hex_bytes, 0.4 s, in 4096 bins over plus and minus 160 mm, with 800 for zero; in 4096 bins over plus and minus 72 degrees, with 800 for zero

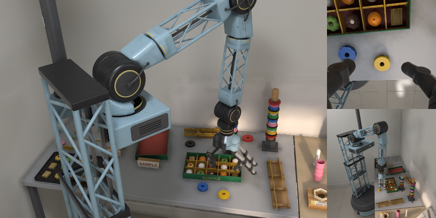R 212 1117 1354, 0 100 0, 95 0 -31, 76, tips 0 -56 176, 30 121 160, 0 44 178, -30 124 157. Base. Camera 2009, -3 51 86, 100 6 0

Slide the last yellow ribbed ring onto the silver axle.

5AB846A047FB80D79594580081C8008008008008007E47FA800800800800800800
